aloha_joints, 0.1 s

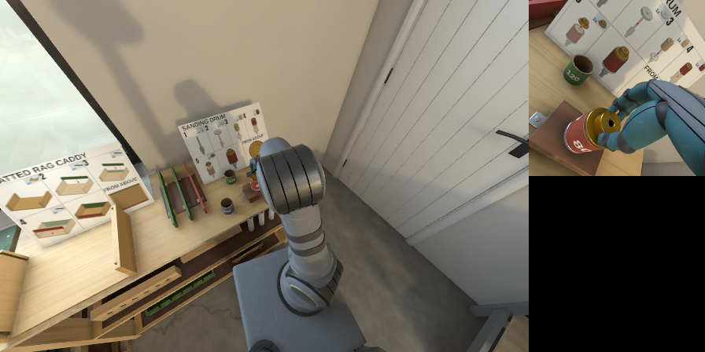R joints -37 18 -43 121 -117 -19 117, 499 9 142, -3 0 -100, 99 11 -3, 25, tips 12 20 104, 20 58 105, 5 57 105. Torso joints 539. Base. Camera 12 134 727, 61 -20 -77, -32 -95 0
[-0.640, 0.322, -0.750, 2.106, -2.046, -0.337, 2.042, 0.31, 0.012, 0.020, 0.104, 0.020, 0.058, 0.105, 0.005, 0.057, 0.105, 0.539, 0.000, 0.000, 0.000]

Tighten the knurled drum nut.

[-1.110, 0.512, -1.160, 2.122, -2.234, -0.272, 2.746, 0.13, 0.013, 0.026, 0.103, 0.020, 0.055, 0.105, 0.005, 0.055, 0.104, 0.539, 0.000, 0.000, 0.000]
